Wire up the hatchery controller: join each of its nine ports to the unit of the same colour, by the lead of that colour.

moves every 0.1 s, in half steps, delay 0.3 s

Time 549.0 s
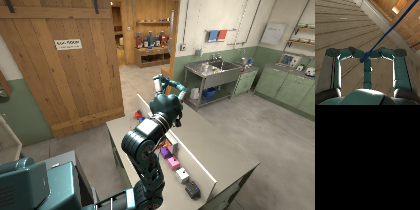C534 R507552364502467594400500502014t500483636i512507636m488507636e494637311

Ri498497498m500498500 B494500500
Ri498497498m500498499 B488500500
Ri498497498m500498499 B482500500
Ri498497498m500498499 B476500500
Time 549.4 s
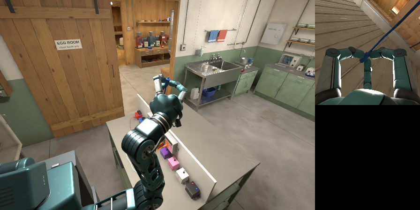C534 R507552364502467594400500502014t500483636i512507636m487507636e494637312

Ri498497498m499498500 B471500501
Ri498497498m499498500 B466500501
Ri498497499m500498500 B461500501
Ri498497499m500498500 B456500500
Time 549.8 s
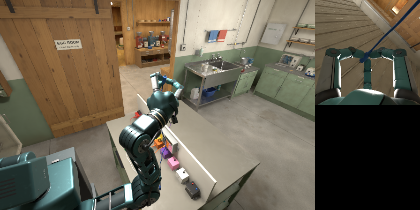C534 R503552371502467594400500502014t500483636i512507636m487507635e489637320

Ri498497499m500498500 B452500501
Ri498497498m500498500 B447500501
Ri498497498m500498500 B443500501
Ri498497498m500498500 B440500501
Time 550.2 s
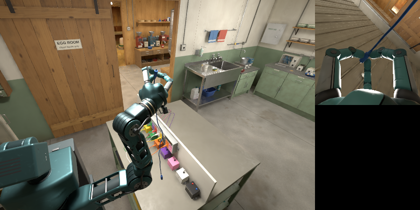C534 R495552386502467594400500502014t500483636i512507636m487507636e481637336

Ri498497498m500498499 B437500501
Ri498497498m500498499 B434500501
Ri498497498m500498499 B431500501
Ri498497498m500498499 B428500501
